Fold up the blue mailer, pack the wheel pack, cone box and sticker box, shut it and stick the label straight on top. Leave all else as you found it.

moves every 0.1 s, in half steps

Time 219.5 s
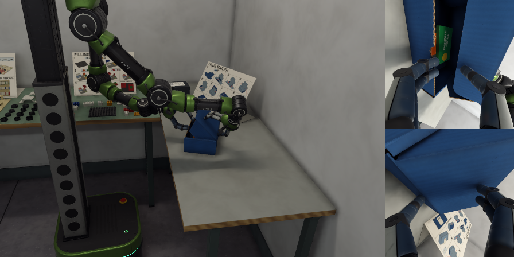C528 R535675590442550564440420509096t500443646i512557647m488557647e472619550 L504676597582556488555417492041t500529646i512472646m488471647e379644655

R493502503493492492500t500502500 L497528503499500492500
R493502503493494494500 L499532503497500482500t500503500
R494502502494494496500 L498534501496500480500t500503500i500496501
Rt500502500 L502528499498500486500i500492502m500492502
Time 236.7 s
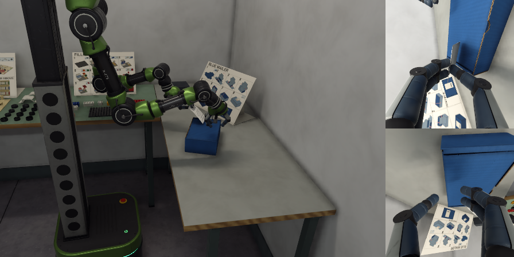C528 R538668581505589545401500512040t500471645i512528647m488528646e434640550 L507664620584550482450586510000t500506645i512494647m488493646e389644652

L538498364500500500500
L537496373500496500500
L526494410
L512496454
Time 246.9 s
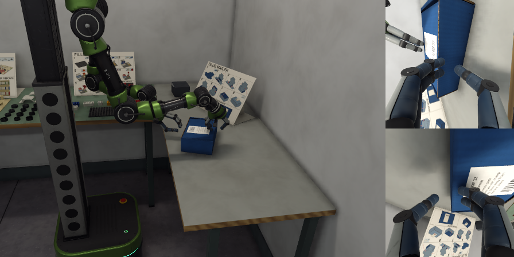C528 R539680595506589545401501511038t500471645i512524646m488528646e435640553 L490686605586550485451587509018t500518645i512483647m488483647e377644656

R488514503i500530504 L499502503
R488514503i500529503
R490512502i500527502
R488512503
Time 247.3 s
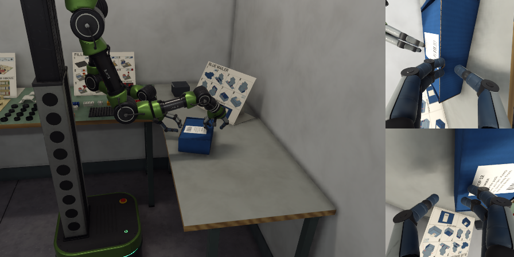C528 R538679596505589545401500511048t500471645i512543649m488528646e435640553 L490687605585550485451587509018t500518645i512483647m488483647e377644656

R492510501i500511500
Ri500507500
R490508502i500504500
R490504502i500501500 L497498499
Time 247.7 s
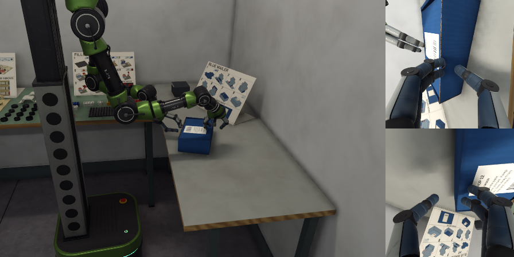C528 R538679596505589545401500511047t500471645i512541649m488528646e434640553 L490687605585550485451587509018t500518645i512483647m488483647e377644656

R492502501i500499500
R494500500i500497500
R496500500500500500500i500495500
Ri500493499
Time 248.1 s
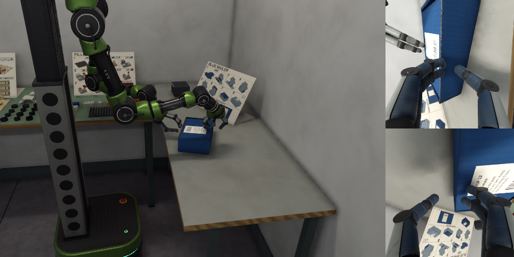C528 R537679596504589545401500511045t500471645i512538648m488528646e434640553 L490687605585550485451587509018t500518645i512483647m488483647e377644656

Ri500492499
R498500501i500491499
Ri500492499
Ri500493499
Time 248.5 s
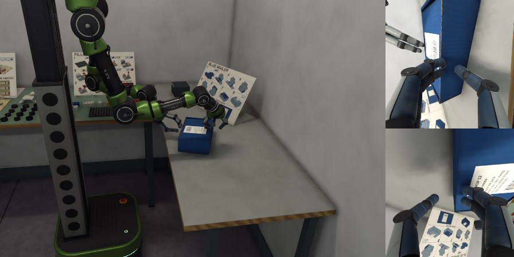C528 R537679596504589545401500511042t500471645i512530647m488528646e434640553 L490687605585550485451587509018t500518645i512483647m488483647e377644656

hold
Ri500499499 L496498500
Ri500501500 L494498500
hold
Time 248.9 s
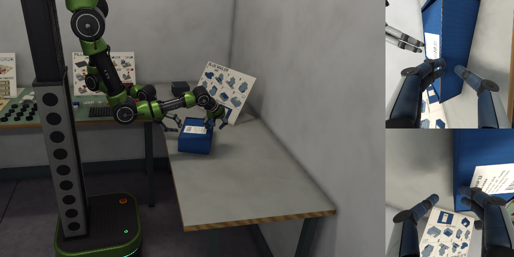C528 R537679596505589545401500511040t500471645i512527646m488528646e434640553 L489686605585550485451587509018t500518645i512483647m488483647e376644656

hold
hold
R493496503t500502500i500497500m500498500 L497510497500498500500
R488492503t500504500i500495500m500495500 L496520495500494500500
R482492503t500504500i500495500 L494528491
